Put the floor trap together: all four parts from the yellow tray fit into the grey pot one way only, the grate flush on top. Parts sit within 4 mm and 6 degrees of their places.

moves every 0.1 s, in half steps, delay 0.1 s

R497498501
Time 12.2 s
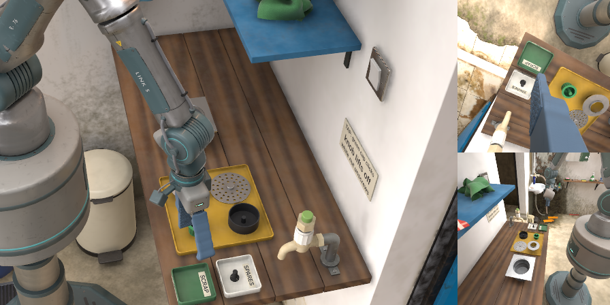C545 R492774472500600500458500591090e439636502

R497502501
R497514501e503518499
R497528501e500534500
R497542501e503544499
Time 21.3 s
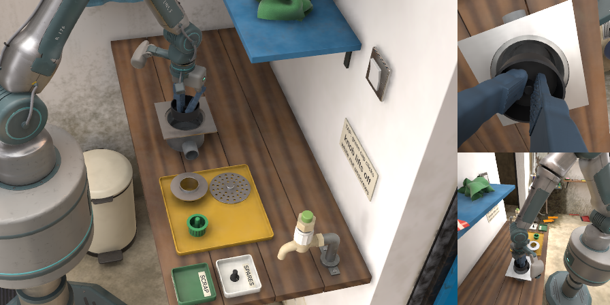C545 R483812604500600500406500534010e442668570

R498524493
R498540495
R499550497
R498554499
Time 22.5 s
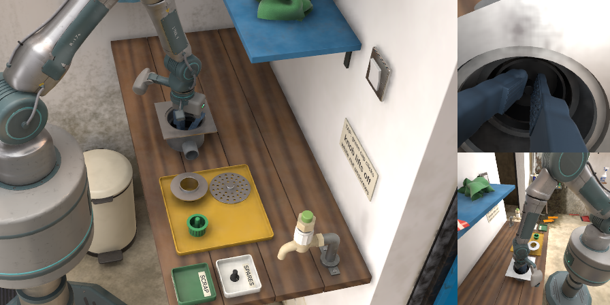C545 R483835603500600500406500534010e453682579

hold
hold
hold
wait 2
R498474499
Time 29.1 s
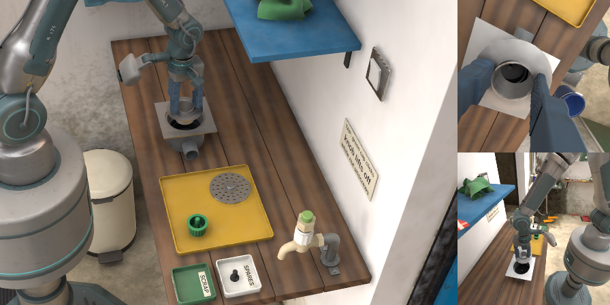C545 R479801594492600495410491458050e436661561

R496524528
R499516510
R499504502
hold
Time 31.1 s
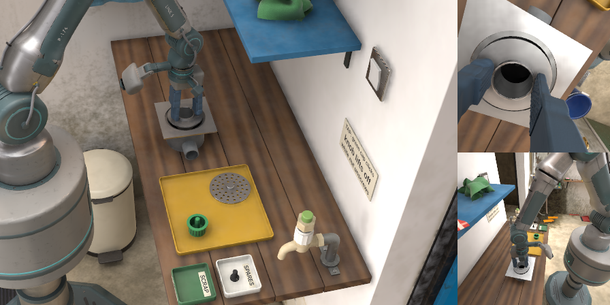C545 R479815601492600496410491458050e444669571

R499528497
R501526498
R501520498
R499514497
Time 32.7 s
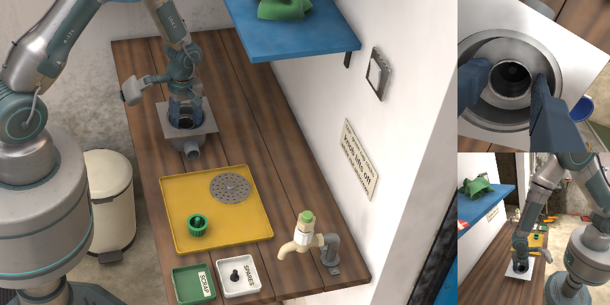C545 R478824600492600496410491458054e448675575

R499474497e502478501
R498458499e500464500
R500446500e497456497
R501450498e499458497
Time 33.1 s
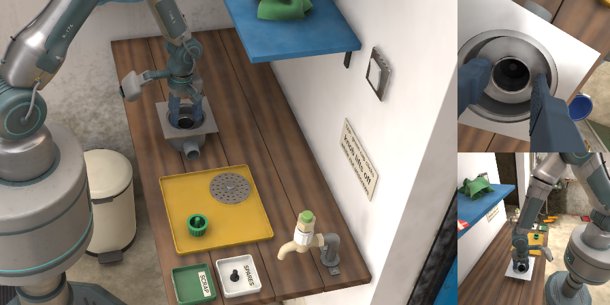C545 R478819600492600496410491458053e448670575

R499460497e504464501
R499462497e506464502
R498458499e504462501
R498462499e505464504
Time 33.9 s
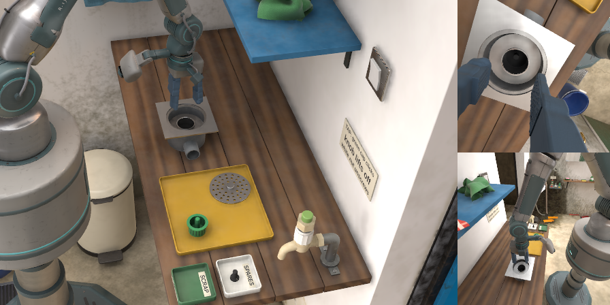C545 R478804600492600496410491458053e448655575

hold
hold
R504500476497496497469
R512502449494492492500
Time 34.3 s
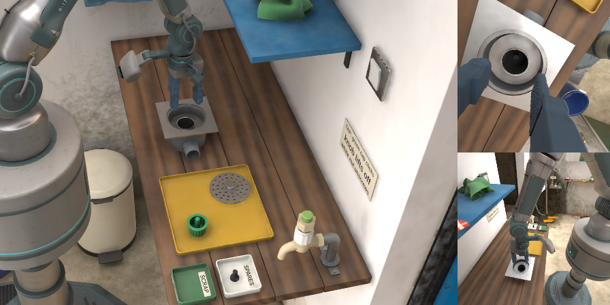C545 R478804600492600496410491458053e448655575

R518506419488486485500
R522508402481482481500
R522508402480480480500
R522508408480482480500
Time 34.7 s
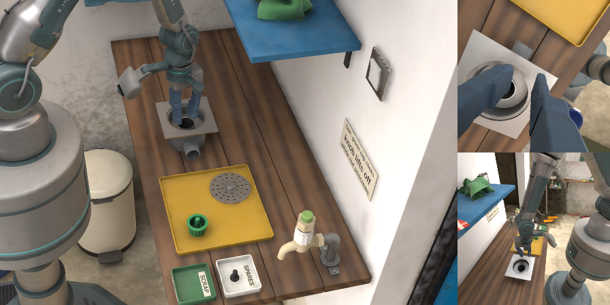C545 R482806585502599487414496450023e450654571

R521508412480482478500
R523506413480482480500
R523506413480482480500
R522506408480482478500
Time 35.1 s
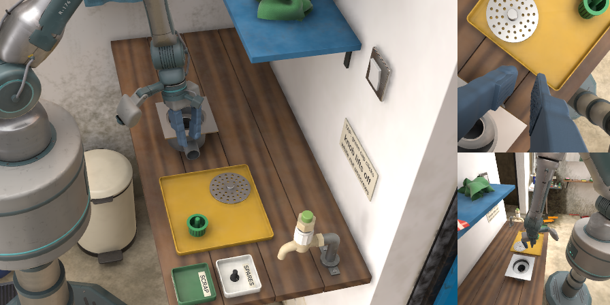C545 R487808566519595476421499438022e453655568

R524504404480480478500
R526504399478478477500
R527504395477478475500
R527506395477478475500
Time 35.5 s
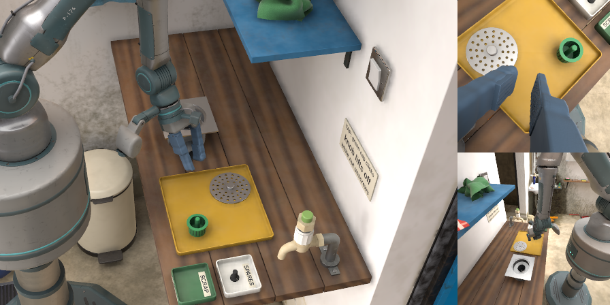C545 R492809545537587467432501427022e460659563

R528508398477478475500
R526512405479480475500
R520516414480482478500
R514522437485488484500
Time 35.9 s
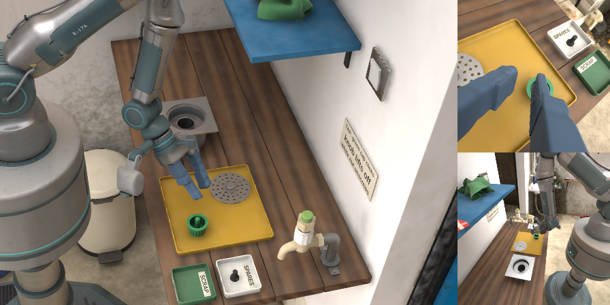C545 R498812523557573462445500416022e474671551

R507524462491494490500
R502516484
hold
R498498499498500499500
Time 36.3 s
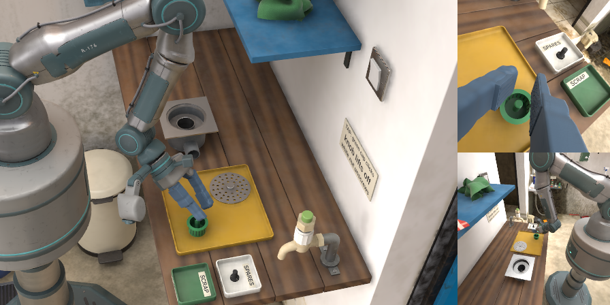C545 R500817514564566461450498413022e483683543

hold
R497498501
R495500502
R494504506
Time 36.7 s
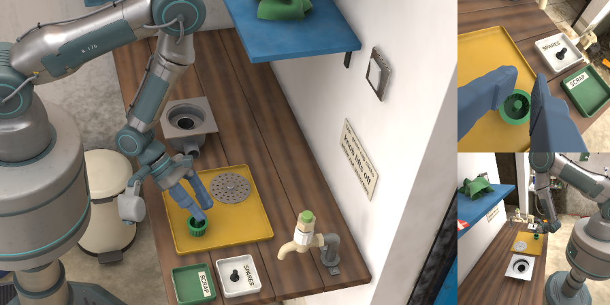C545 R500817514564566461450497413022e483683543

R494506506
R494506504
R496512501
R497520501
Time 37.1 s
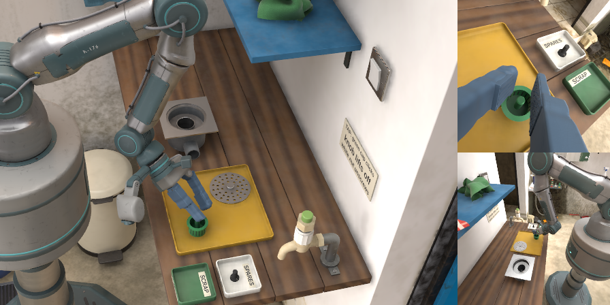C545 R499819515564566461450497413022e483685545

R499522502
R499520502
R497514501
R497506501
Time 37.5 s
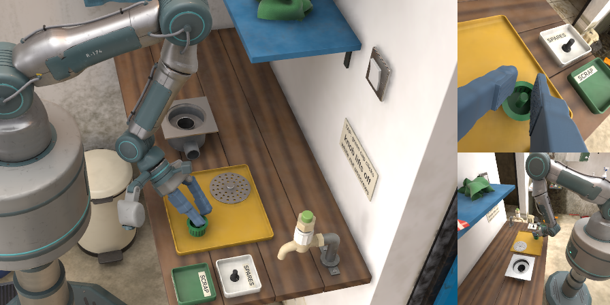C545 R499824515564566461450497413022e486691545

R499500502
R499498502
R497498501500500500478
hold
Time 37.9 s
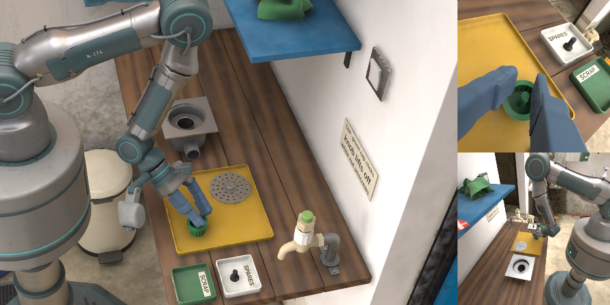C545 R500825515564566461450497413022e486692546

hold
hold
hold
hold
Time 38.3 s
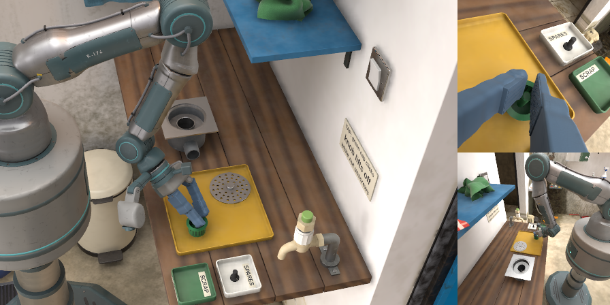C545 R499825515564566461450497413010e486692546

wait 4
R497498503
hold
hold
hold
R498478499
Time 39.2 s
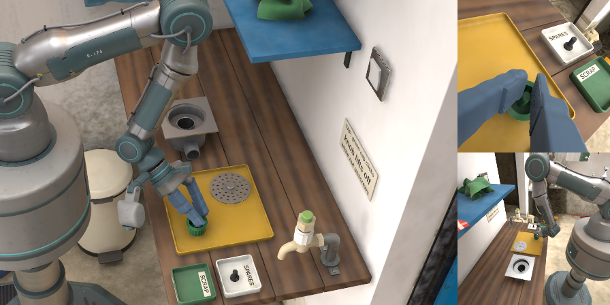C545 R499825516564566461450497413010e486692546

R497458503
R494442523
R491434548
R486442574
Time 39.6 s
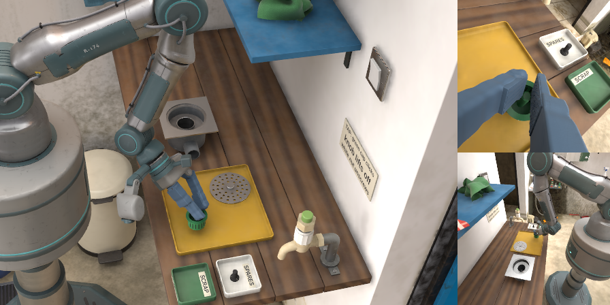C545 R499817517564566461451497413010e482683548

R484456592
R485466601
R484468603
R485468601
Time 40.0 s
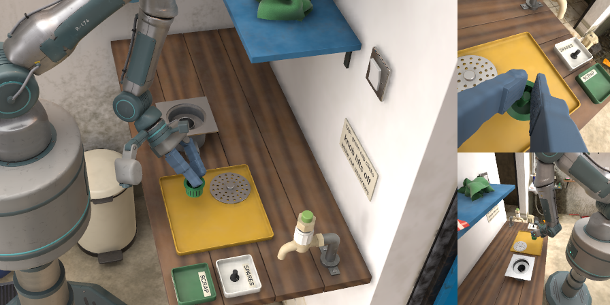C545 R497807536564565460450497413010e467671569

R485468601
R485470601
R485474601
R485480601
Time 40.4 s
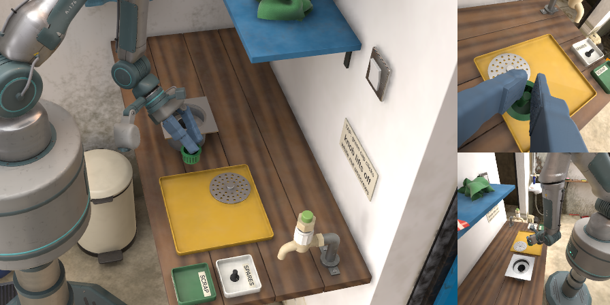C545 R494800559564565460450496413010e450663583

R485486601
R485494601
R485498601
R488502593
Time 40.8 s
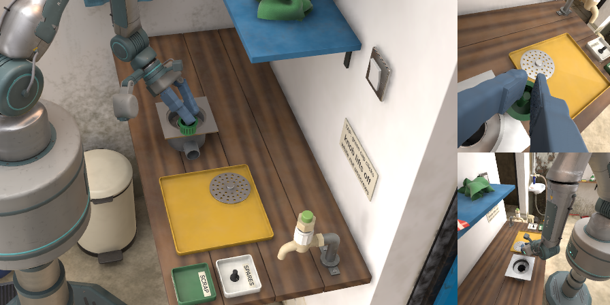C545 R491798582564565460450496413010e438662593

R489508577
R493516550
R496520528
R499514510
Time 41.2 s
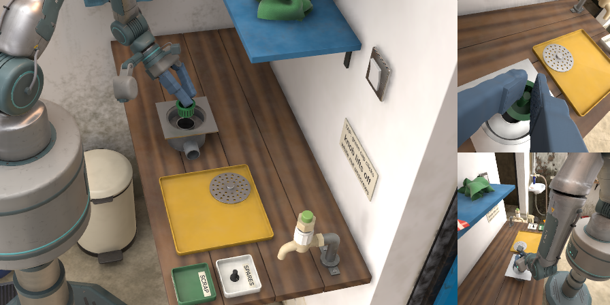C545 R488800599564565460450496413010e432667601

hold
hold
hold
R499498497
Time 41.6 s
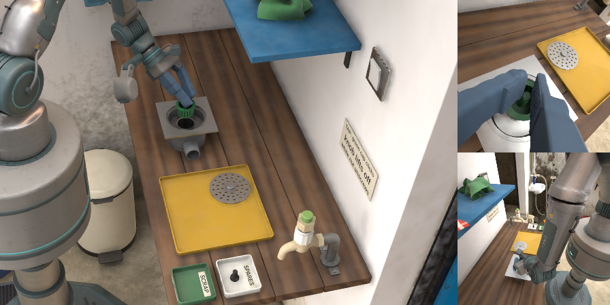C545 R488802601565565461450497413010e432669602

hold
R499498496
hold
R499498496
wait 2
R499510496
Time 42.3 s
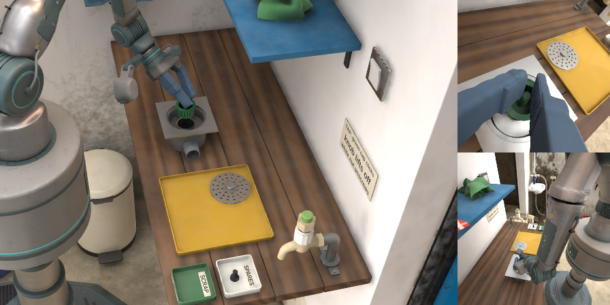C545 R488802601565565461450497413010e433669602

R498520493
R499526496
R499526497
R499524497
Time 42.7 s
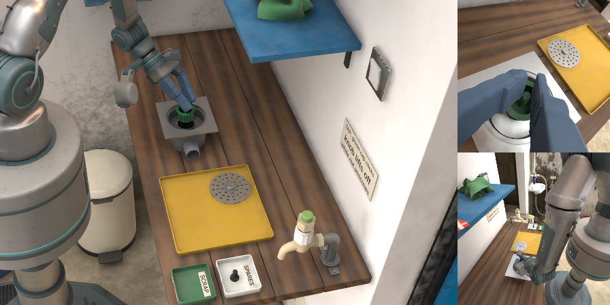C545 R488806600565565460450497413010e434672604

R499524497
R499524497
R501524498
R499522497
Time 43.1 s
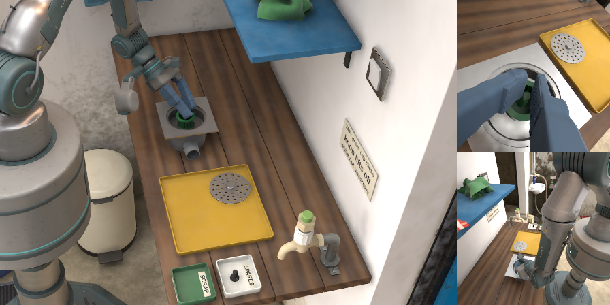C545 R488812600565565460450497413010e435677607

R499520497
R499516497
R499510497502500501510
R499504497502500501505
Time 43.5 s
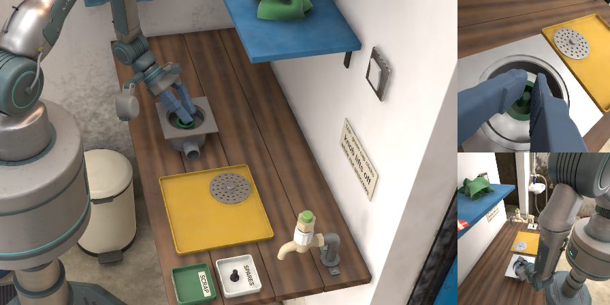C545 R488817600565565460450496413010e437682609

hold
hold
hold
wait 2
R498474495
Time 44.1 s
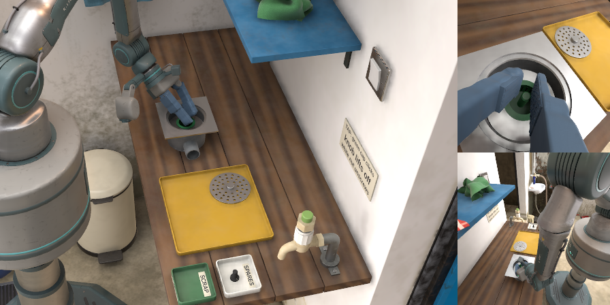C545 R488818600564566461450497413016e437682609

R501450492500498500515
R513434475499494497500
R530436453497488497500
R548458430496484499500
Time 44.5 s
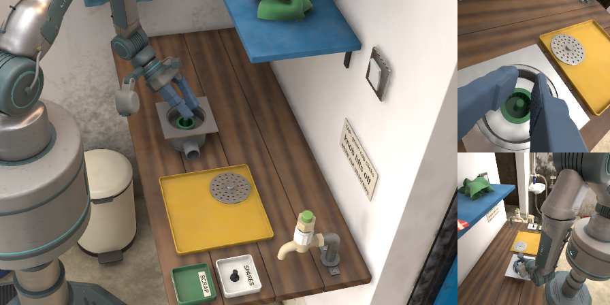C545 R489809598566565462453497412029e436674604

R558482415496480499500
R563500408495480496500
R560506409495480496500
R560512409495480496500
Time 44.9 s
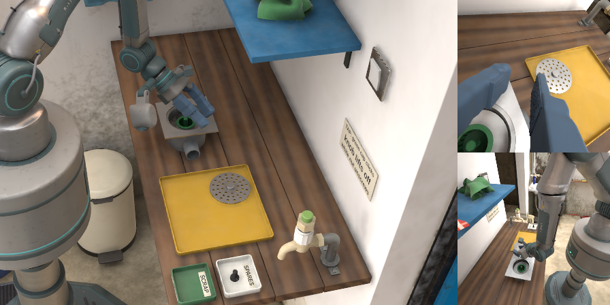C545 R501805581571564470466495406031e447669592

R560516409495478496500
R557526412495478496500
R553536417495480496500
R541552440497482497500
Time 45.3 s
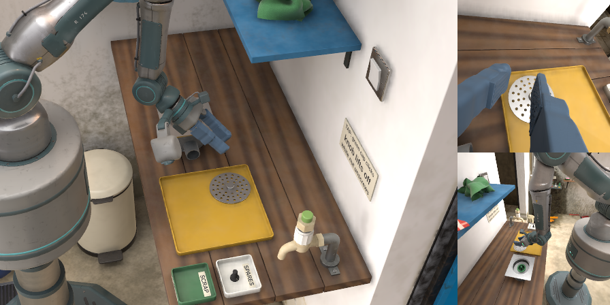C545 R515809562576562480481492402031e466674575

R525566465497484497500
R510560484497490497500
R501544496498494499500
R497522501
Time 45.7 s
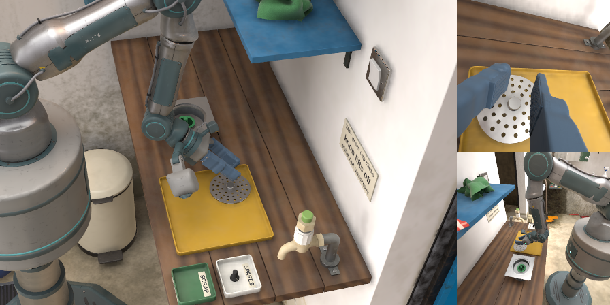C545 R521822553579560488493490401030e479689565

hold
hold
hold
hold
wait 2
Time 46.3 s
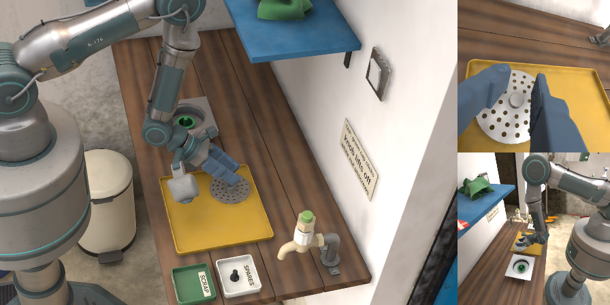C545 R521825553579560489494490401031e481692565

hold
R497496501
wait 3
R496508499
R494518500
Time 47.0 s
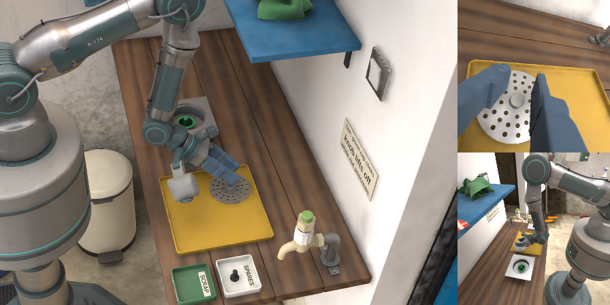C545 R521825553579560489494490401031e480692565

R496522501
R498522499
R498518499
R497514501
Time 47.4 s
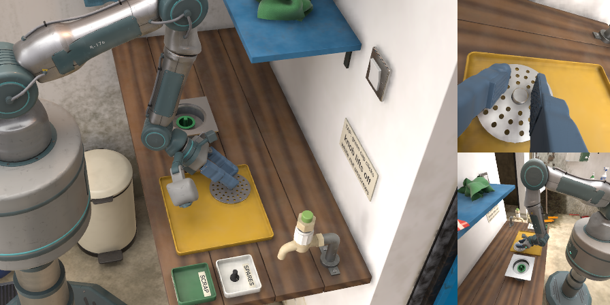C545 R520829553579560489494489401031e482697566

R497508501
R497504501
hold
hold
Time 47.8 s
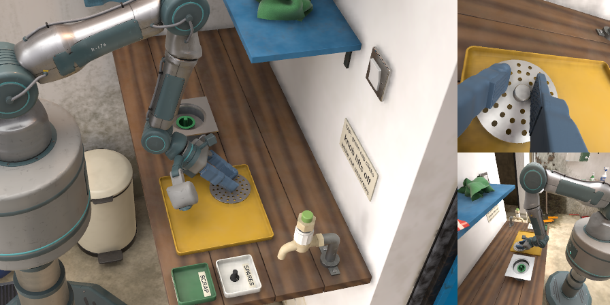C545 R520832553579560489494489401031e483700566

R498498499500500500490
R498498499500500500490
R498498499500500500490
hold
R498498499500500500479
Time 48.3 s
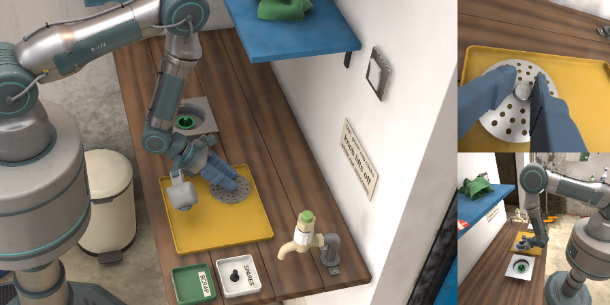C545 R520832553579560489494490401021e483700567

hold
hold
R500498500
hold
hold
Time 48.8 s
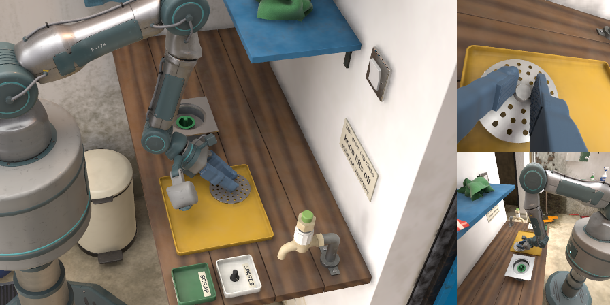C545 R520832553579560489494489401020e483700567

R498498499501500498500
hold
hold
R498480499
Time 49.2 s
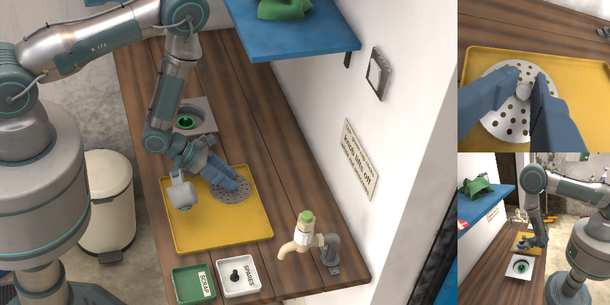C545 R520832553579560489494489401020e483700567

R497458501
R490434509
R481420523
R470418542
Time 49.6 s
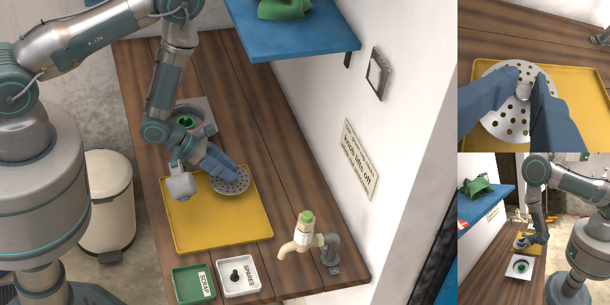C545 R519822555579560489494490401020e480692567

R461424556
R454438570
R449454577
R443474582
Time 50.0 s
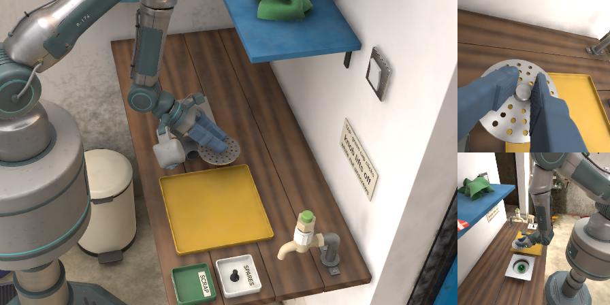C545 R510808568579560488494489401020e465675577

R442488585
R441494587
R442496585
R447500577
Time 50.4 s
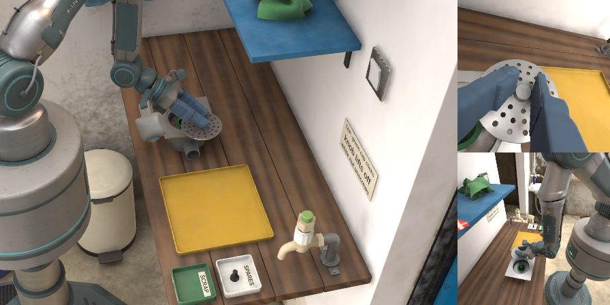C545 R498805587580559488493489401020e448672594

R456502565
R467508545
R479512529
R491508514
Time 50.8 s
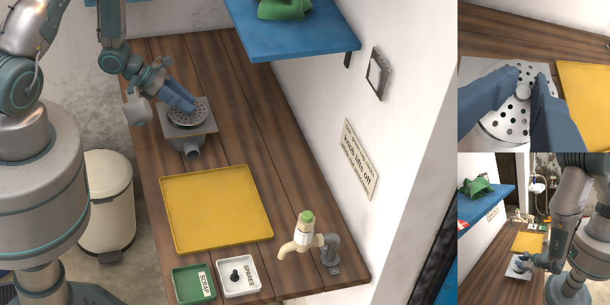C545 R490806600580559488493489401020e436673604

hold
hold
hold
hold
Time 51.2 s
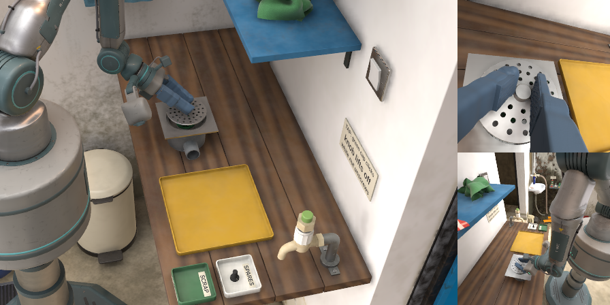C545 R489808602580560488494489401020e435674605

hold
R499498496
hold
R499496496
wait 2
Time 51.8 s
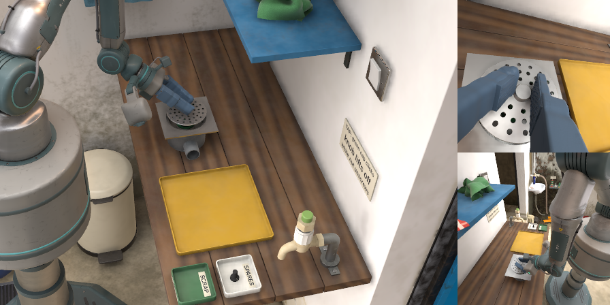C545 R489808601580560488494489401020e435674605

R497504497
R497512497
R497512497
R499508497
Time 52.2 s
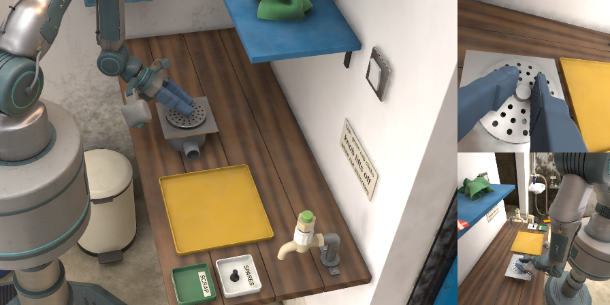C545 R489810601580559488494489401020e435676606

R499506497
R499506497
R499506497
R499504497
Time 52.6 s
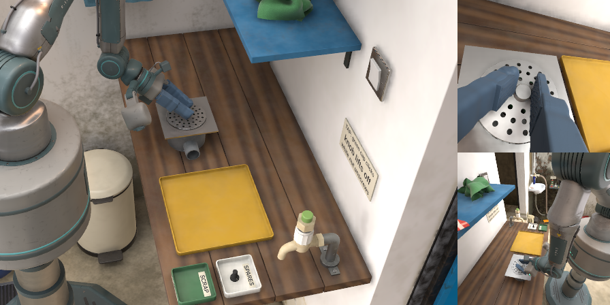C545 R489812601580559488494489401020e436678607

hold
R499498497502500501510
R499498496502500501504
R498498495500500500500
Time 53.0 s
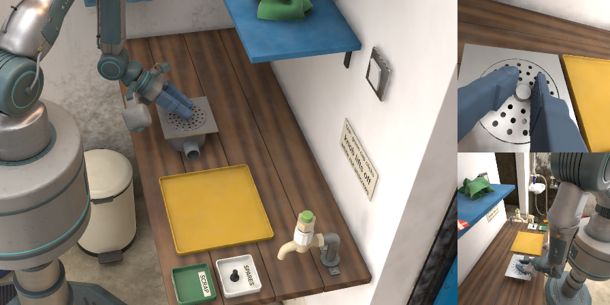C545 R489813601579560489494490401024e436679607

R498498495
hold
hold
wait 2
R499476497500500500540
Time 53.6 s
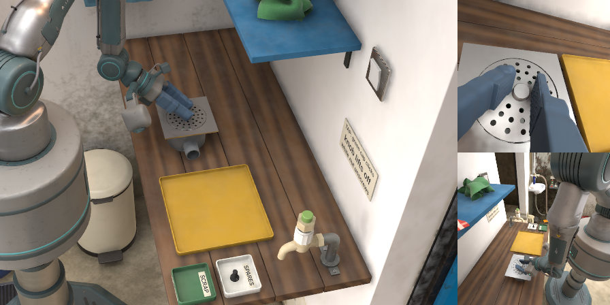C545 R488813601579560489494489401024e436679607

R494452498500500500540
R477432500500500500540
R461424503500500500540
R452428504
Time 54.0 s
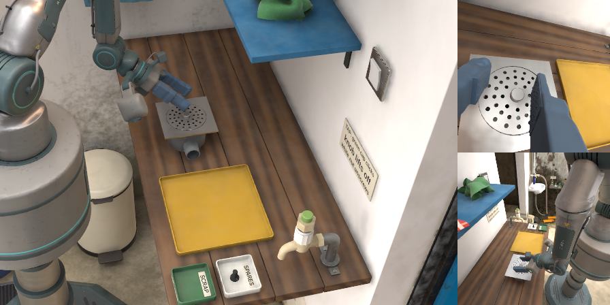C545 R485802601579560489494489401066e432670604

R452440504
R461454503
R472468501
R485482499
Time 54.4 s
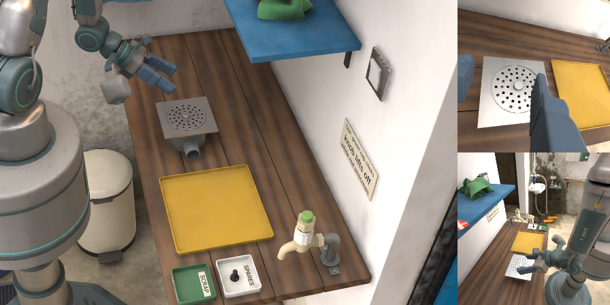C545 R476790603579560489494489401070e420658598

hold
hold
hold
hold
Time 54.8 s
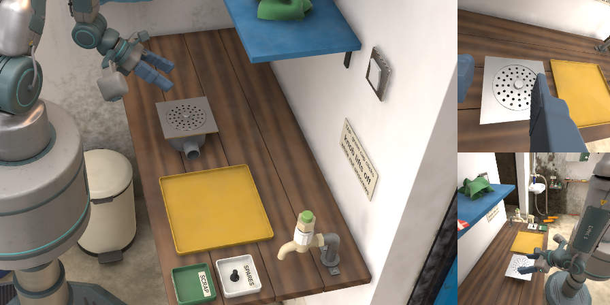C545 R475789603579560489494489401070e418656597

hold
hold
hold
hold
